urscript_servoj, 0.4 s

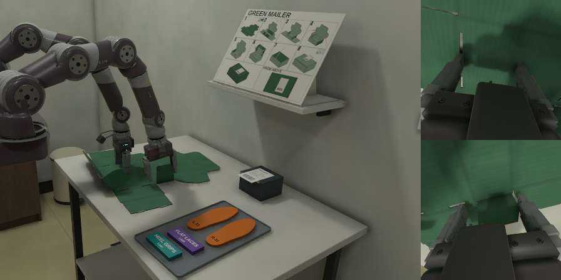R joints -11 64 7 85 -11 15 -62, 533 -111 42, 16 -2 -99, 98 -12 16, 92. L joints -15 49 43 66 0 23 7, 464 84 15, 1 0 -100, -13 -99 0, 94. Torso joints 765. Base. Camera -125 -1204 632, 59 73 -33, 79 -61 5
servoj([-0.1873, 1.1207, 0.1161, 1.4893, -0.1926, 0.2695, -1.0747]) # right
rq_move(6) # right
servoj([-0.2553, 0.8487, 0.7463, 1.1455, -0.0050, 0.3941, 0.1279]) # left
rq_move(1) # left
set_torso([0.765])
set_base([0.000, 0.000, 0.0000])

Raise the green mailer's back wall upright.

servoj([-0.1952, 1.0521, 0.1296, 1.5632, -0.1724, 0.2716, -1.0839]) # right
rq_move(7) # right
servoj([-0.2544, 0.8788, 0.7434, 1.1252, 0.0027, 0.3860, 0.1203]) # left
rq_move(0) # left
set_torso([0.764])
set_base([0.000, 0.000, -0.0002])
